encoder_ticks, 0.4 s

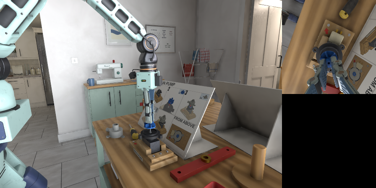R joints 25 40 17 93 -14 50 45, 551 -125 158, 0 0 -100, 74 67 0, 12. Torso joints 369. Base. Camera 287 -657 374, 39 90 -20, 91 -40 -4
2336,2500,2238,3104,1888,2613,2558,12,369,0,0,2048

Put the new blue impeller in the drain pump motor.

2335,2507,2236,3103,1886,2607,2558,0,369,0,0,2048
